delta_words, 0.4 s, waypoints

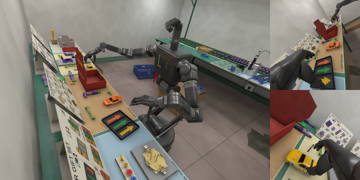R -404 630 1423, -20 97 -10, -86 -22 -45, 69, tips 15 5 125, 24 88 126, 6 89 125, -10 40 66, -21 39 60. L 107 559 665, -34 93 16, 85 37 -38, 96, tips 15 12 123, 21 -106 124, 4 -106 125, -13 -107 122, -28 -104 102. Base. Camera 720, 7 54 84, 99 -12 0

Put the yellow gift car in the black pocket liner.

R right 1 down 54 away 2 tipaway 0t500499500i500500500m501500500r500500500l500500500 L right 0 tipaway 0
